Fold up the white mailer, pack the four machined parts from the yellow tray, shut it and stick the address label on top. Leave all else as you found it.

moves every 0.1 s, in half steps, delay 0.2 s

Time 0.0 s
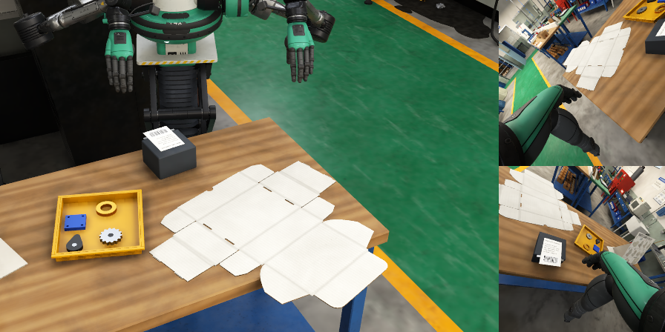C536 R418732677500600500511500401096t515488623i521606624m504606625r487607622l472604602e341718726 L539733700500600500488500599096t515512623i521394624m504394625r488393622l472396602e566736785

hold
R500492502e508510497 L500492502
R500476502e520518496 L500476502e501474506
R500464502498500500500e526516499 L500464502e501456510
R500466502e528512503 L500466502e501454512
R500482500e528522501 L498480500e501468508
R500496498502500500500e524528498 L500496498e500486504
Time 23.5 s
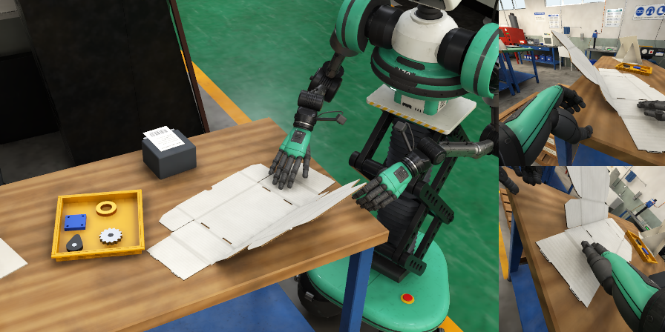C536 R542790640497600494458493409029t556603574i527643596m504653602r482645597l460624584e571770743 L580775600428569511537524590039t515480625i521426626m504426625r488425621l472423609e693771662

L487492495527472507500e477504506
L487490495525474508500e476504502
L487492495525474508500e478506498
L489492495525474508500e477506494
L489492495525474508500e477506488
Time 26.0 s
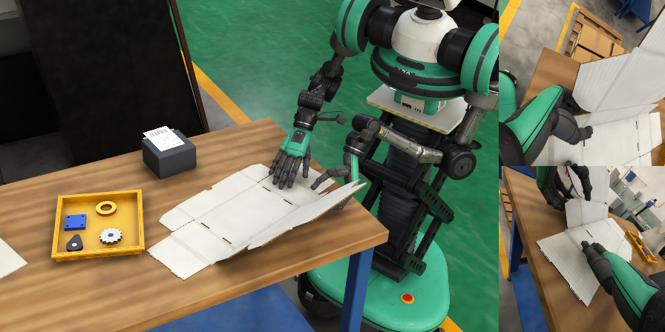C536 R542790641497600494458493409030t556603574i527643596m505654602r482645597l460624584e571770743 L552771591413544475450429550039t515480624i521426626m504426625r488425621l472423609e652771636

hold
Rm501480517
Rm501478518
hold
Lt500495500i500505500m500504500r500504500l500504500
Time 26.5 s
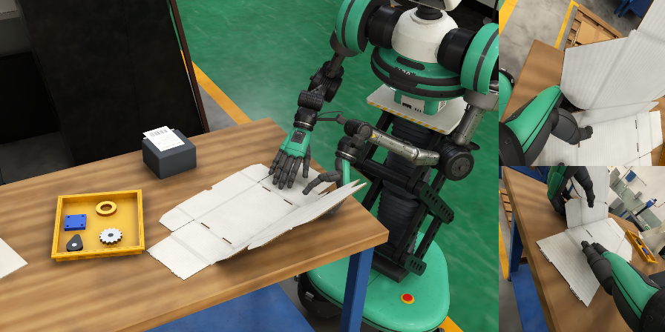C536 R542790641497600494458493409030t556603574i527643596m504654602r482645597l460624584e571770743 L548773589413544476450429550039t515480624i521426626m504426625r488425621l472423609e650770634

Li500506500m500505500r500505500l500505500
Lt500495500i500506500m500505500
Lt500496500i500506500m500505500r500505500l500505500
Lt500496500i500506500m500505500r500505500l500505500
Lt500496500i500506500m500505500l500505500
Lt500495500i500506500m500505500r500505500l500505500
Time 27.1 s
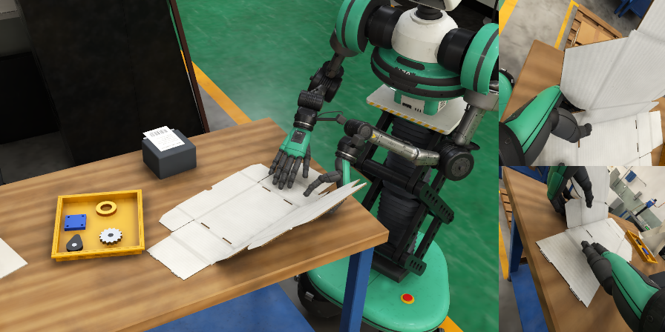C536 R542790640497600494458493409030t556603574i527643596m504653602r482645597l460624584e571770743 L548773589413544476450429551028t515475624i521433626m504431625r488430621l472428609e650770634

Lt500495500i500506500m500505500r500505500l501506500
Lt500496500i500506500m500505500l501506500
Lt500495500i500503500m500505500r500505500l500506500
Lt500495500i500501499m500505500r500505500l500505500
Rm502479518 Lt500495500m500505500r500505500l500505500
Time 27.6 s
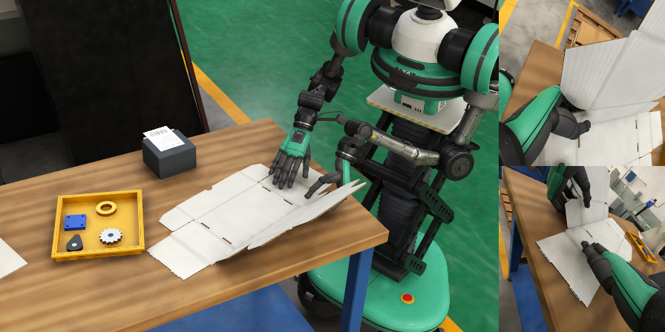C536 R542790640497600494458493409030t556603574i527643596m504653602r482645597l460624584e571770743 L548773589413544476450429551014t515469625i521440626m504438625r488438621l472436609e650770634

Lt500495500m500506500r500505500l500506500
Lt500495500m500500499r500505500l500505500
Lt500495500r500505500
Lt500495498i500502500m500503499r500503500
Lt502479490i499511496m501509497r500504498
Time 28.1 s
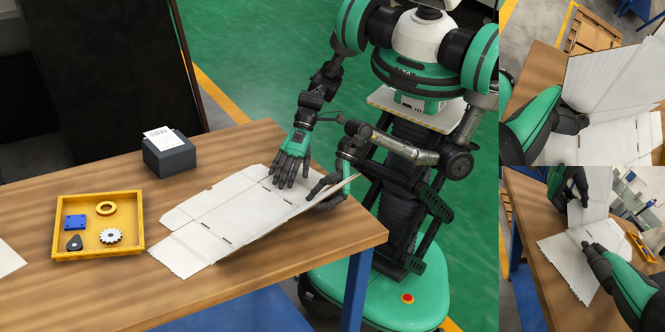C536 R542790640497600494458493409030t556603574i527643596m504653602r482645597l460624584e571770743 L548773589413544476450429551003t515462625i521442625m504445626r488445622l472446610e650770634

Lt505465480i499519492m501513495r501506497
Lt506460475i499520490m501514493r501507497
Lt505462476
Li499520490m501515493l500501500
hold
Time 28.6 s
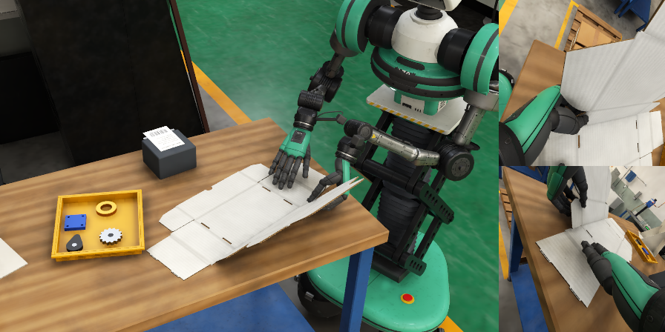C536 R542790640497600494458493409030t556603574i527643596m504653602r482645597l460624584e571770743 L548773589413544476450430551000t516457623i521445624m504446625r488447621l472447609e650770634

Li499521489
hold
R503502506m502479519
R503462506513498493500
R503430510509492493500
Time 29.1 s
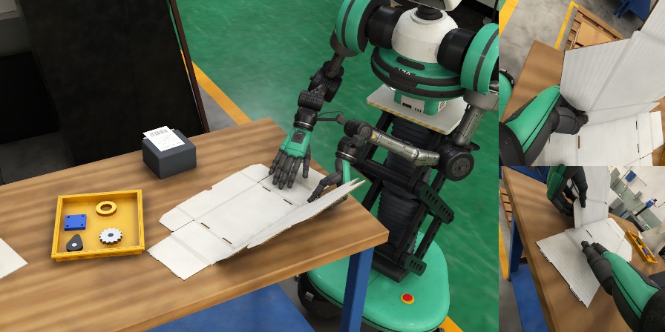C536 R542790640497600494458493409030t556603574i527643596m504653602r482645597l460624584e571770743 L548773589414544475450430551000t516457623i521445624m501447625r488449621l472448609e650770634

R504428516501480494500m501486511
R504444524494470497500m499507495 L514500497500502500500m504513492r500501500
R505466528490466497500m498516487 L543500488500512500500
R505482528490466497500m498517485 L564498478498520500500e572510473
R505492526488466497500 L565498469498526498500e580502458
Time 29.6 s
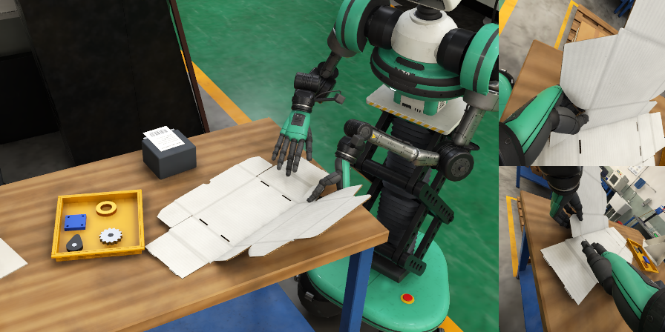C536 R542776644500600495470495405020t556603574i527643596m506634620r482645597l460624584e565769742 L548773589413544476450430551000t517457623i521445624m501448625r488451620l472448609e651771634

R505496526488466497500m500504495 L555500464498528496500e570494459
R505500526488466497500m500504495 L538498462496530498500e555490462
R503502526488466497500 L522498462496532498500t503463477i499522489m504513493
R503504526487466495500 L510498461496532498500
R503502526488466497500e506492518 L504498459496530498500
